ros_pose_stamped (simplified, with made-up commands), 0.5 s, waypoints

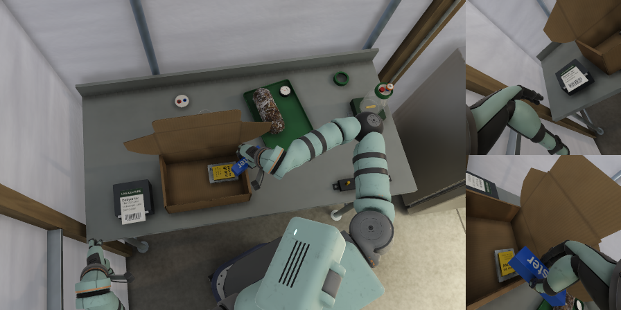R 432 -84 192, 0 0 -100, 98 22 0, 26, tips 13 21 104, 18 59 105, 3 59 105. L 360 413 200, 0 0 -100, -100 0 0, 81, tips 13 10 103, 18 -89 104, 3 -89 105. Base. Camera 134 170 1283, 29 -19 -94, -47 -88 4
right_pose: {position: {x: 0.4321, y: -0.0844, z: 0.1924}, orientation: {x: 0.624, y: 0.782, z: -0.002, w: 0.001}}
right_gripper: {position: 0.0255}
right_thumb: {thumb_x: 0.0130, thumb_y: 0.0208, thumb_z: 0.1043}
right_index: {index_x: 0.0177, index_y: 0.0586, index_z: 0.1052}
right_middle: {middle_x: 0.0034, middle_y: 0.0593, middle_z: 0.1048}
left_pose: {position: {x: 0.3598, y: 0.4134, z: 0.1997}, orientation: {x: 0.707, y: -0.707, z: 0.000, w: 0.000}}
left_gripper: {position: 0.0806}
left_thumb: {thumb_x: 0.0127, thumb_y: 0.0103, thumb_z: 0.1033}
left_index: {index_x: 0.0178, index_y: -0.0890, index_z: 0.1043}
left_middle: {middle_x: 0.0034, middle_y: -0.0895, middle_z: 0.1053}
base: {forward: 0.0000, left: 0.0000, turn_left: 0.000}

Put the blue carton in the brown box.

right_pose: {position: {x: 0.4690, y: -0.0111, z: 0.1467}, orientation: {x: 0.754, y: 0.657, z: -0.002, w: 0.003}}
right_gripper: {position: 0.0106}
right_thumb: {thumb_x: 0.0139, thumb_y: 0.0313, thumb_z: 0.1015}
right_index: {index_x: 0.0170, index_y: 0.0524, index_z: 0.1032}
right_middle: {middle_x: 0.0035, middle_y: 0.0570, middle_z: 0.1040}
left_pose: {position: {x: 0.3595, y: 0.4140, z: 0.1995}, orientation: {x: 0.707, y: -0.707, z: 0.000, w: 0.000}}
base: {forward: 0.0001, left: 0.0001, turn_left: 0.001}
